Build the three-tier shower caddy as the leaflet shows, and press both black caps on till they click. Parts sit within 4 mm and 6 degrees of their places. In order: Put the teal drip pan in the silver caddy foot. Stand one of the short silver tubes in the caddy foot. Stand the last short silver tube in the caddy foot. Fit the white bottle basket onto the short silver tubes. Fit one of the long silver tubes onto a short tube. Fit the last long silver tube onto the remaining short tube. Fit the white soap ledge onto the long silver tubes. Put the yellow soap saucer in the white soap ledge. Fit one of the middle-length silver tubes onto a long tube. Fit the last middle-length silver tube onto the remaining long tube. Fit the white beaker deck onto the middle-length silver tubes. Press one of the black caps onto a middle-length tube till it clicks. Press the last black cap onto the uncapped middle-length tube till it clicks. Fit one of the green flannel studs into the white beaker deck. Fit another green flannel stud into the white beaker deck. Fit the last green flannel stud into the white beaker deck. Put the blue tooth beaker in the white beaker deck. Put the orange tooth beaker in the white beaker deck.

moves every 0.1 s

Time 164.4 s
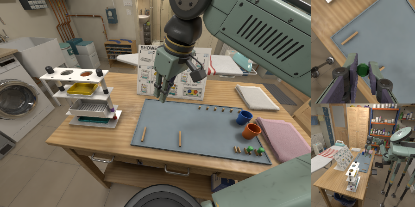C542 R505555330483597517571500570016e583534268 E508542

R449485511501497500500e477494557
R449486511500497500500e472491552
R449486512500497501500e467490548
R448485511e464492547
R449486511501498501500e460495547
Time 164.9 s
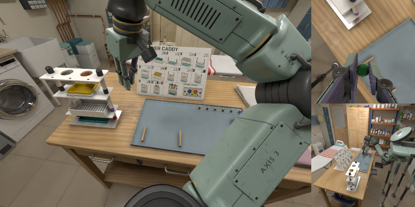C542 R478547335482597516568500573016e566529296 E508542

R449486511501497500500e458493540
R449486512501497500500e454495538
R450486511501497501500e453495532
R449486511500497501500e449498530
R449486511e448494523
